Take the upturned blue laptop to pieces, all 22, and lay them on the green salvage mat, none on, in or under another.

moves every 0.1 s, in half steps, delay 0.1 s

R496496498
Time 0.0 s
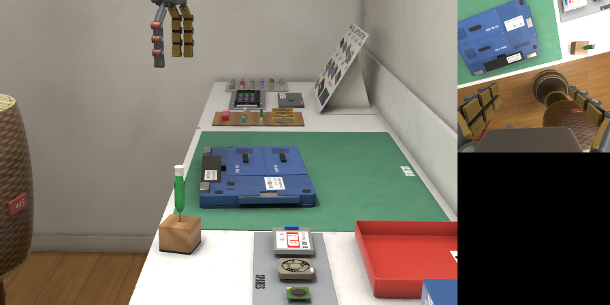C516 R471550594500600500473500404132e390416575

B500502500
B499506500
B499513500
R498498501 B498519500
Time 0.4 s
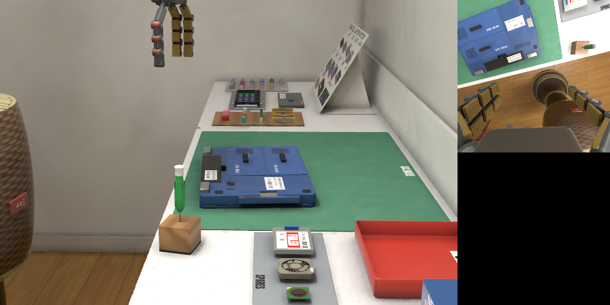C516 R472550595500600500473500404132e390416576

R500498503 B498526500
B497532500
B497538500
B496542500
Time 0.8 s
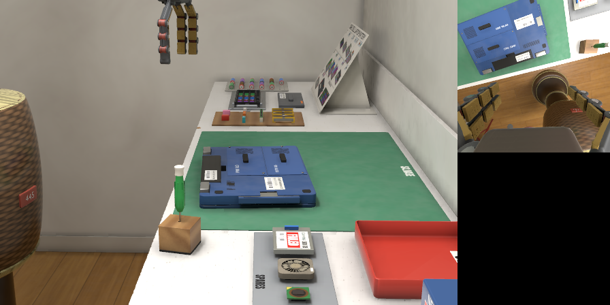C516 R474550607500600500473500404132e392416586

B496547501
B495551501
B495554500
B495556500
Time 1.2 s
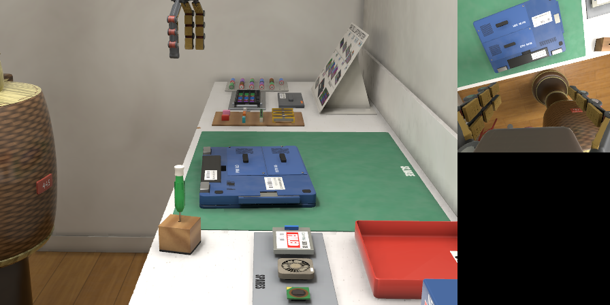C516 R477550627500600500473500404132e396416606

B495558500
B495559501
B495560501
B495560500
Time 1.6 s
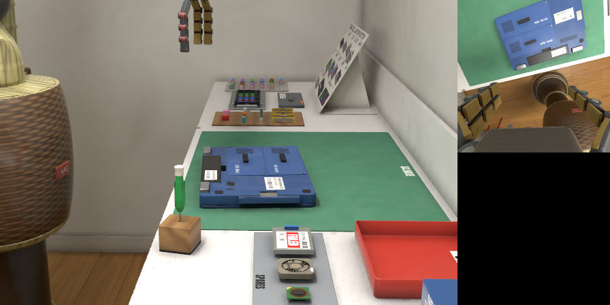C516 R482550651500600500474500404132e400416629

B494558500
B495556500
B495553501
B495550500
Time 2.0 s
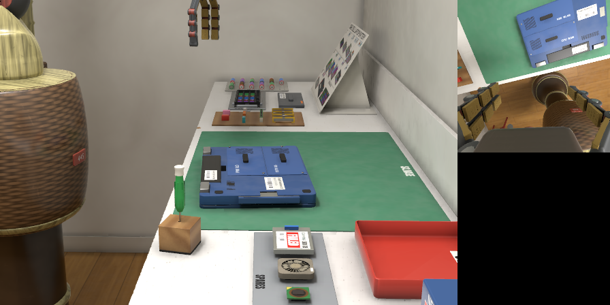C516 R486550675500600500474500404132e404416653

B496546500
B497542500
B497536501
B497531500
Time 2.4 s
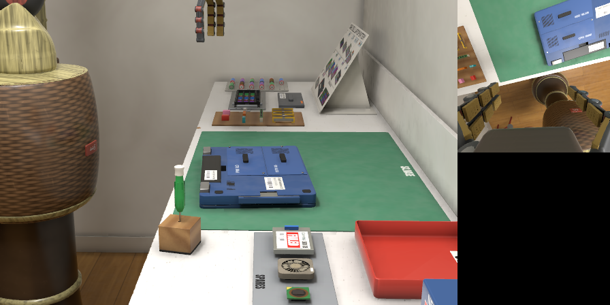C516 R489550694500600500474500404132e407416673

B498525500
B498518500
B499511500
B499505500
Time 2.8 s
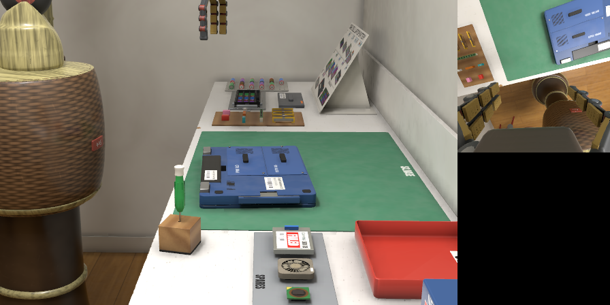C516 R491550703500600500474500404132e409416683

hold
hold
hold
hold
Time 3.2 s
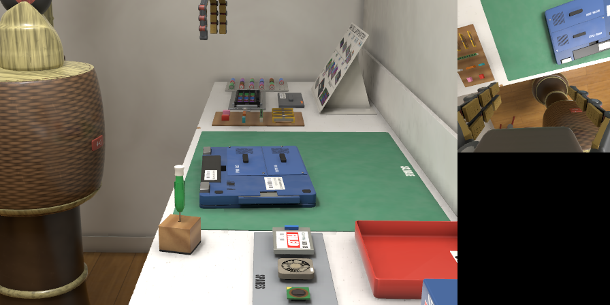C516 R491550703500600500474500404132e409416685

R503490479500492500500
R509484452500482500500
R515486423500472500500
R518496405500466500500
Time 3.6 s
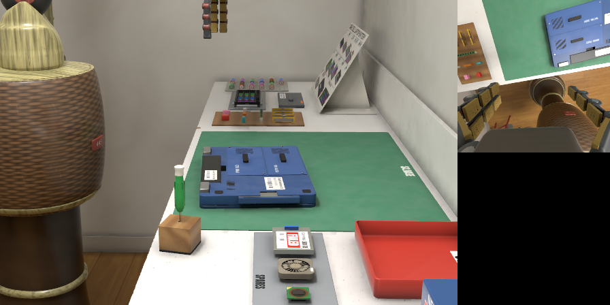C516 R492549697500600500482500402132e409416683

R523504392500462500500
R526508387500460500500
R528512386499460498500
R525516385499460498500
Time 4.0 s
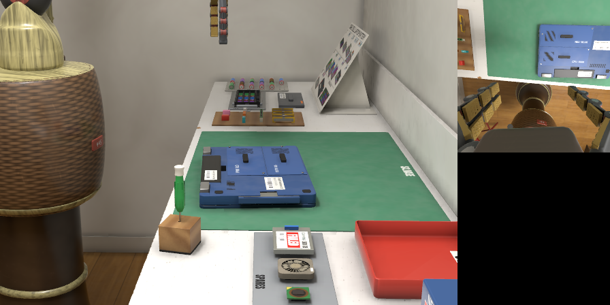C516 R498550675500600501510501401132e413417677

R525518385497458500500
R524522384497458500500
R525524385497458497500
R525526385497458497500
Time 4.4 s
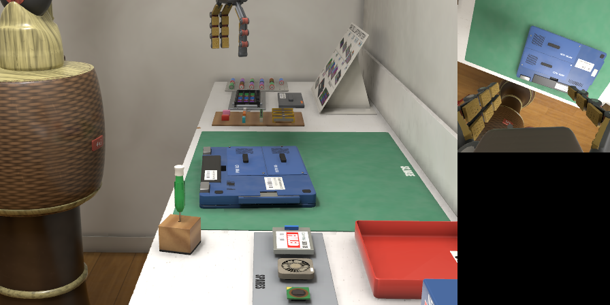C516 R503555651499600501539501408132e420420668

R525530388497458500500
R525534388497460500500
R525538388497460497500
R523542390497458497500
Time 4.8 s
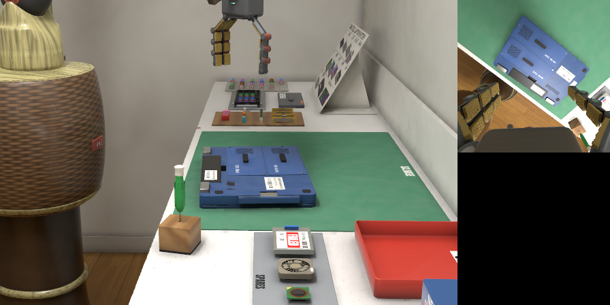C516 R509562628499600501565501424132e430427658

R523546392499458498500
R526550395497458500500
R525556398496458498500
R524562402497460497500
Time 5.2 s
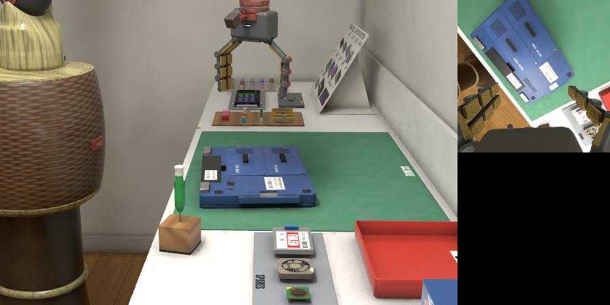C516 R514572605499600501585501447132e439436645

R521568408499460498500
R519574412499458498500
R518584423497458497500
R516592433497460497500
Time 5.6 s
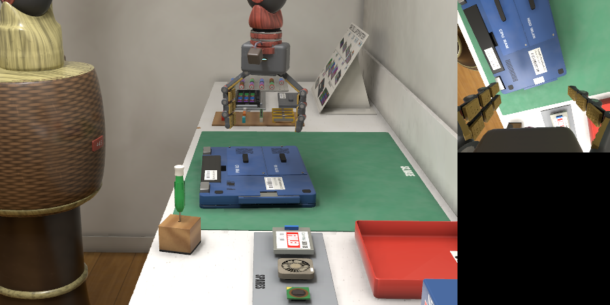C516 R518587586499600501597501475132e447451632

R512596450497462497500
R508592467497464497500
R504578483496470498500
R500556494496478498500
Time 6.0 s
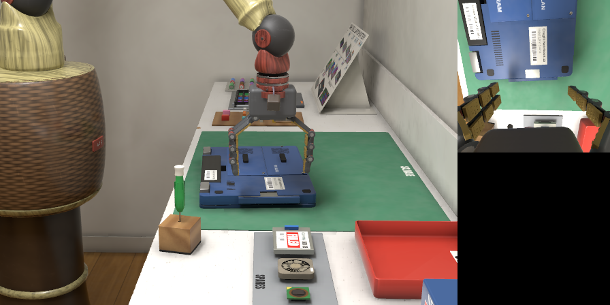C516 R521607576500600501600500502132e454467622

R501528502
R500508503499496498500
hold
hold
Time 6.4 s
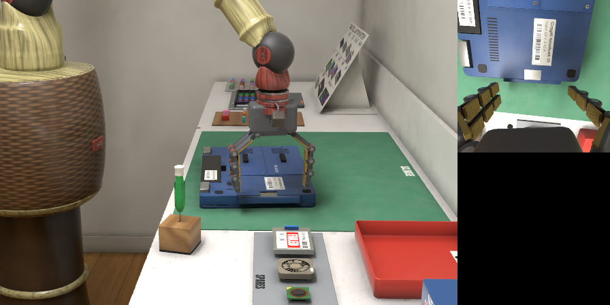C516 R521613575500600500599500510132e456472621

hold
hold
R498494504
R497492505
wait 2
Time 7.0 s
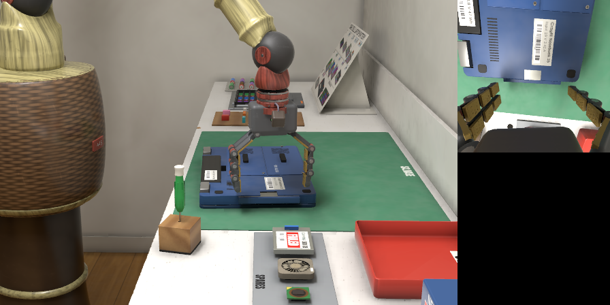C516 R521613576500600500600500510132e456472621

hold
R497496500
R496498495
R497506497
R497518500
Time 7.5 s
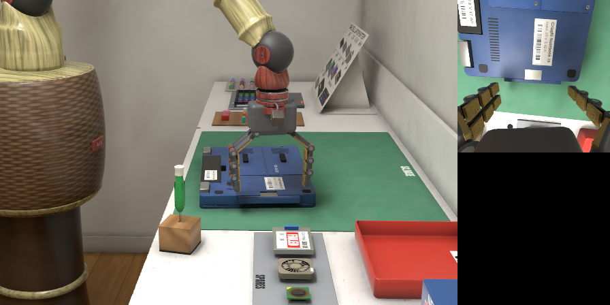C516 R521613575500600500600500510132e456472621

R498526504
R500528503
R500524503
R497518503
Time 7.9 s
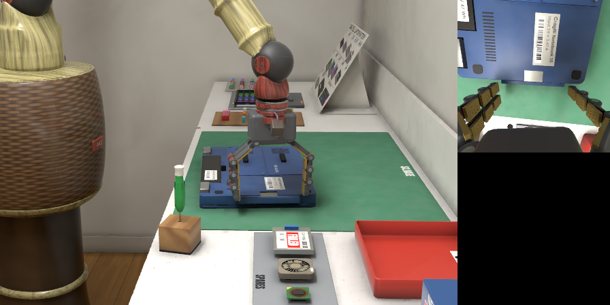C516 R521618575500600500600500510132e457476620

R497510503
R498502501
hold
hold
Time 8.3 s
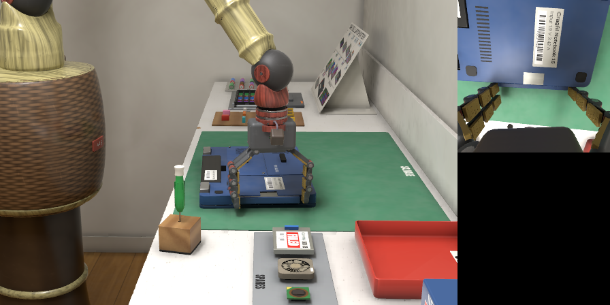C516 R521622575500600500600500510132e458479619

R498496501500500500478
hold
hold
hold
hold
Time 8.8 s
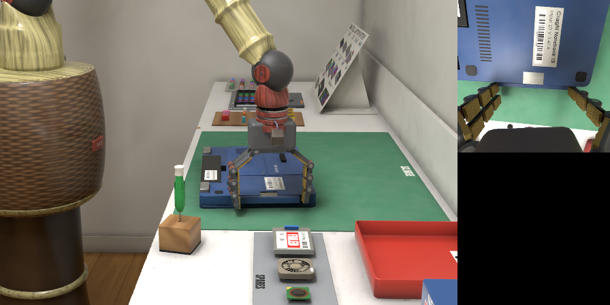C516 R521622575500600500600500510131e458479619

hold
hold
hold
hold
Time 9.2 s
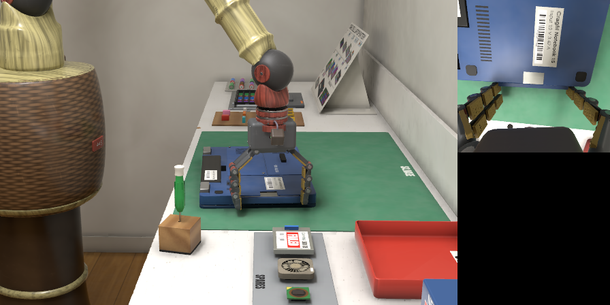C516 R521622575500600500600500510127e458479619

hold
R498498510
R498498523
R498498544500500500500
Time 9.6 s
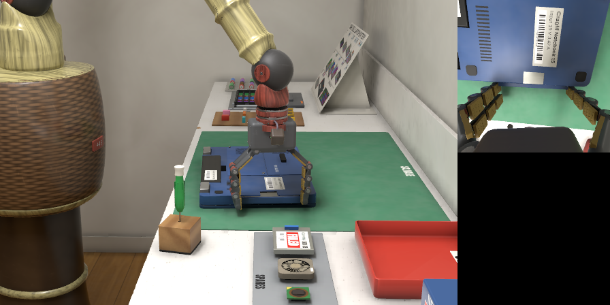C516 R521621575500600500600500510126e458479619

R495498571
R494498587
R495498589
R496498575
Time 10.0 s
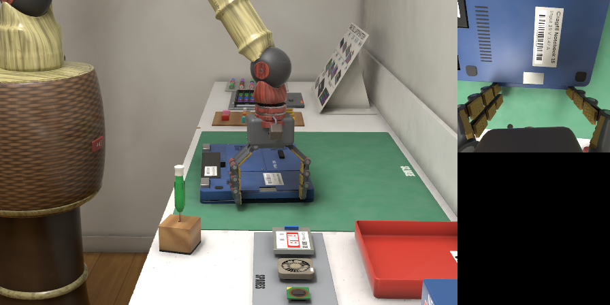C516 R521621585500600499599500510126e459474625

R496498556
R496500535
R496498520
hold
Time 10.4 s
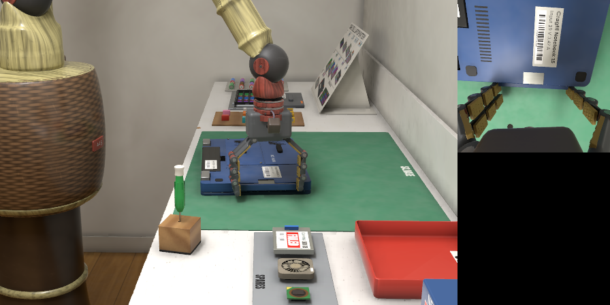C516 R521621595500600499599500510126e460472630

hold
R496498501
R497498487
R497498463
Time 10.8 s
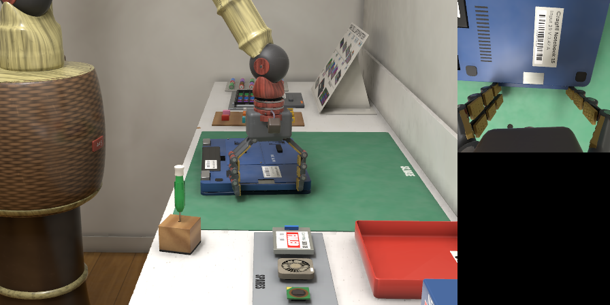C516 R521621595500600499599500510126e460472630

R500498442
R502498429
R500498423
R500498423
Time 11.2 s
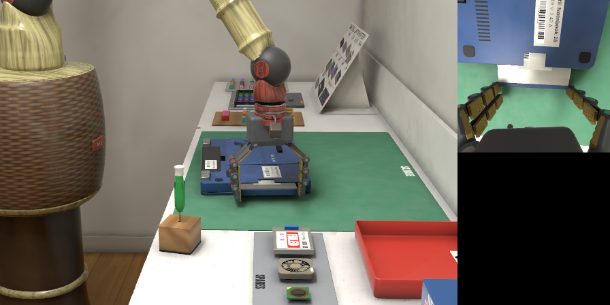C516 R521622585500600500599500510126e459476624

R501496425
R501496428
R502494435497500500500
R501494446
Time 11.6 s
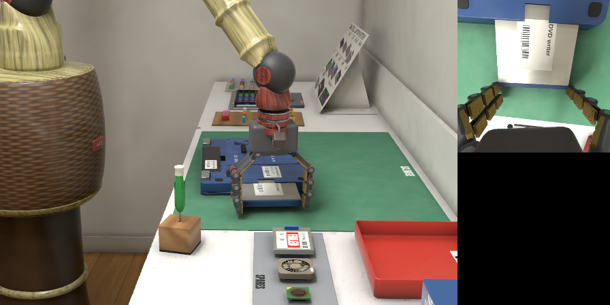C516 R521622569500600501599500511126e458482616

R500496460
R497506481
R499512496
R500514503
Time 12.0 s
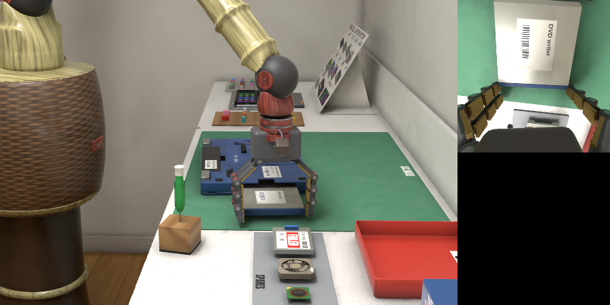C516 R521623560500600500599500510126e457486612

R500508503500500500510
hold
hold
hold
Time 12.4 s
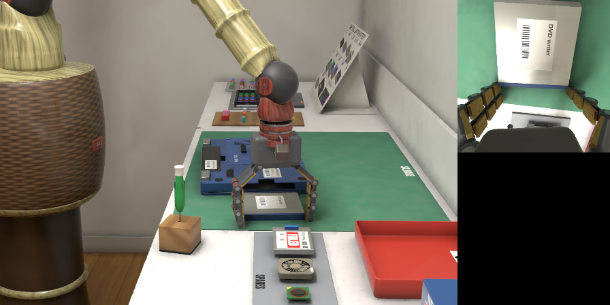C516 R521625560500600500599500510127e457488611

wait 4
R497496503
hold
hold
hold
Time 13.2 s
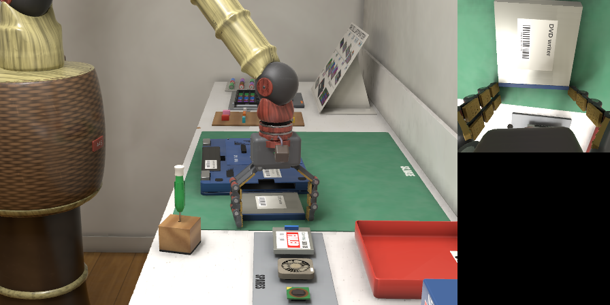C516 R521625560500600500599500510132e457488611

R497486503
R497476503
R498468501
R498462501500506500460
R496448501500532500460
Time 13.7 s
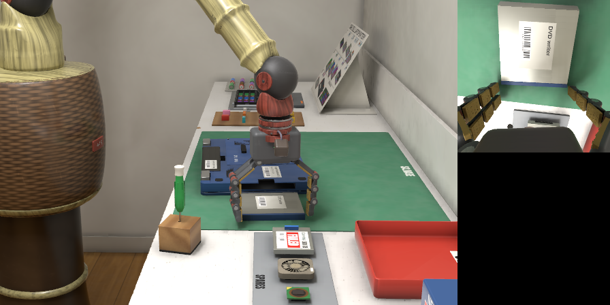C516 R521622560500600500599500510132e457485612

R494432500500562500460
R486422496500582500500
R478418490500590500500
R468420485501596502460
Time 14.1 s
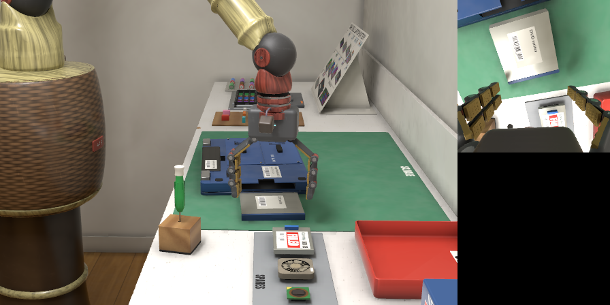C516 R520610559500600499596500472128e453476613

R460424479501598502460
R451430474501598502460
R447434472500598500460
R441440469500600500460
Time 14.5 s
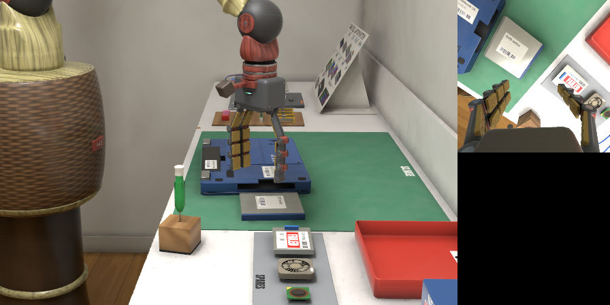C516 R512594555500600500555500416095e446465613

R437444467501600502460
R432452464501598502460
R430458463500598503500
R429464461500600503500
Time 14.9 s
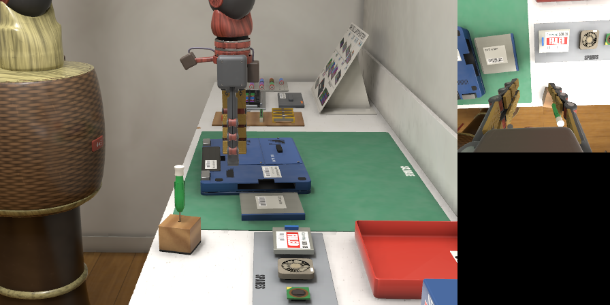C516 R499583547501600500485500401058e437456612

R427470462500598503500
R429478464500594500500
R434486467500586500500
R448494474500570500500
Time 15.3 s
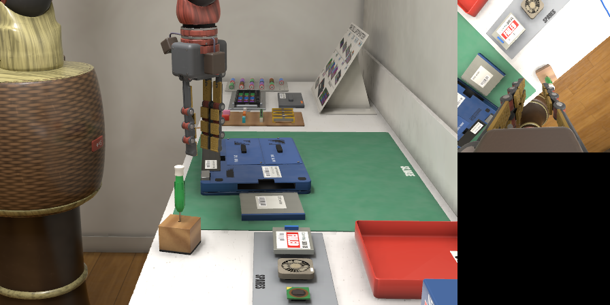C516 R484578539500600500425500434037e428451609

R464504483500552503500
R483504493500528503500
R494500500
hold
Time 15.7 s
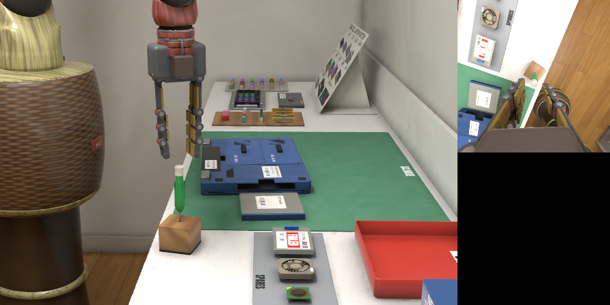C516 R476578534500600500405500468037e425451607

hold
R497508505496502501500
R495526507491504502500
R497554505
